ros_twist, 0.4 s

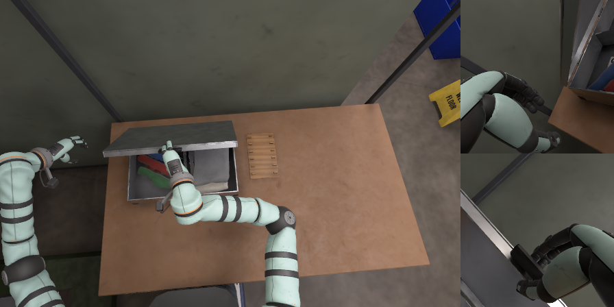R 586 15 1147, 60 15 -78, 76 20 62, 24, tips 13 21 105, 18 57 105, 4 58 105. L 639 327 1075, 12 -7 -99, -86 50 -14, 38, tips 13 -14 104, 18 -65 105, 3 -64 105. Base. Camera 296 -136 1891, 34 -3 -94, -9 -100 0

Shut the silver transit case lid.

right_twist: {linear: {x: -0.069, y: -0.002, z: -0.069}, angular: {x: 0.04, y: -0.14, z: 0.02}}
right_gripper: {position: 0.023}
right_thumb: {thumb_x: 0.000, thumb_y: 0.000, thumb_z: 0.000}
right_index: {index_x: 0.000, index_y: 0.000, index_z: 0.000}
right_middle: {middle_x: 0.000, middle_y: 0.000, middle_z: 0.000}
left_twist: {linear: {x: 0.000, y: 0.000, z: 0.000}, angular: {x: 0.00, y: 0.00, z: 0.00}}
left_gripper: {position: 0.038}
left_thumb: {thumb_x: 0.000, thumb_y: 0.000, thumb_z: 0.000}
left_index: {index_x: 0.000, index_y: 0.000, index_z: 0.000}
left_middle: {middle_x: 0.000, middle_y: 0.000, middle_z: 0.000}
cmd_vel: {linear: {x: 0.000, y: 0.000}, angular: {z: 0.000}}
